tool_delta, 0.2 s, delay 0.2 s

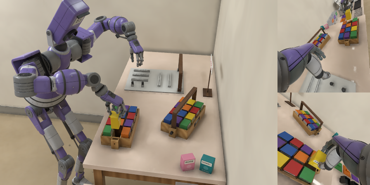R -114 882 1217, 0 100 1, 99 0 -16, 35, tips 16 20 124, 24 70 125, 6 70 125, -10 43 56. L -19 841 1712, 0 100 0, -57 0 82, 54, tips 15 -12 124, 24 -81 125, 6 -81 125, -10 -40 66. Base. Camera 1064, 0 53 85, 100 0 0

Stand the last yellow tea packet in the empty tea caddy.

R503502514500500501485t501511498i499495499m500495498r500500500 L500500500500500500500t500500500i500500500m500500500r500500500 B500500500
